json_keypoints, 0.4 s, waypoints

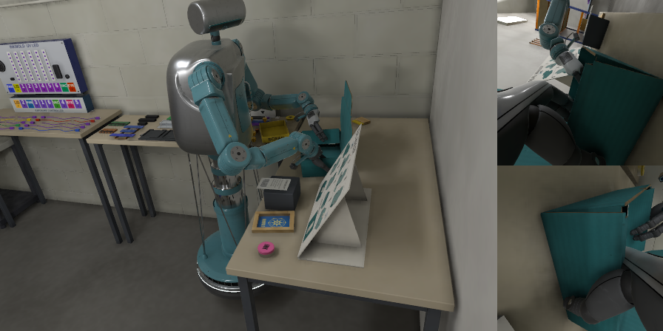R 488 -160 23, 68 -11 -72, -6 98 -20, 4, tips 20 38 123, 21 57 125, 5 56 124. L 461 78 58, 52 -33 -79, 7 94 -34, 49, tips 15 -7 125, 21 -72 125, 4 -72 125. Base. Camera 462 -1526 811, -19 86 -47, 98 16 -12
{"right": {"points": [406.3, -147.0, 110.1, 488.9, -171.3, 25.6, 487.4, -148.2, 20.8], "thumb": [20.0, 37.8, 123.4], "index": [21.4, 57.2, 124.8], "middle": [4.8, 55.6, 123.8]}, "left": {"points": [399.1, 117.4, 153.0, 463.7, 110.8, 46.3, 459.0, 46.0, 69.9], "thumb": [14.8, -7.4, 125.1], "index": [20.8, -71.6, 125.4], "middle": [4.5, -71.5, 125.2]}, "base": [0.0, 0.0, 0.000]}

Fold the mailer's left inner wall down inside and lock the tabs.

{"right": {"points": [405.6, -147.6, 106.3, 490.0, -170.6, 23.5, 488.8, -151.1, 19.3], "thumb": [17.9, 57.1, 115.5], "index": [20.2, 44.7, 119.6], "middle": [4.5, 51.7, 121.9]}, "left": {"points": [397.5, 93.7, 132.2, 466.9, 105.7, 31.4, 466.6, 53.1, 39.0], "thumb": [15.1, -16.5, 124.3], "index": [20.8, -61.9, 123.8], "middle": [4.5, -65.2, 124.4]}, "base": [0.0, -0.1, 0.000]}
